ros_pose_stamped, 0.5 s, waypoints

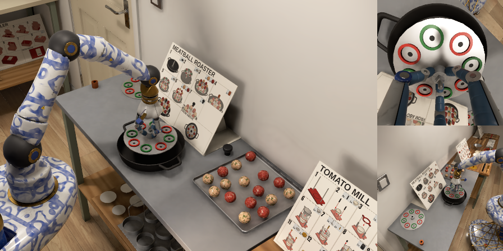R 511 -153 97, 1 5 -100, 34 94 5, 24, tips 0 -21 145, 17 9 145, -17 9 145. Base. Camera -660 -1008 1235, 68 40 -61, 51 -86 0
pose: {position: {x: 0.5112, y: -0.1527, z: 0.0969}, orientation: {x: -0.172, y: -0.985, z: -0.024, w: 0.001}}
gripper: {position: 0.0236}
thumb: {thumb_x: 0.0000, thumb_y: -0.0208, thumb_z: 0.1451}
index: {index_x: 0.0174, index_y: 0.0087, index_z: 0.1451}
middle: {middle_x: -0.0169, middle_y: 0.0088, middle_z: 0.1451}
base: {forward: 0.0000, left: 0.0000, turn_left: 0.000}

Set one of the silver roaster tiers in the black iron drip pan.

pose: {position: {x: 0.5110, y: -0.1526, z: 0.0928}, orientation: {x: -0.172, y: -0.985, z: -0.025, w: 0.001}}
gripper: {position: 0.0086}
thumb: {thumb_x: 0.0010, thumb_y: -0.0009, thumb_z: 0.1351}
index: {index_x: -0.0037, index_y: -0.0063, index_z: 0.1311}
middle: {middle_x: -0.0009, middle_y: -0.0022, middle_z: 0.1351}
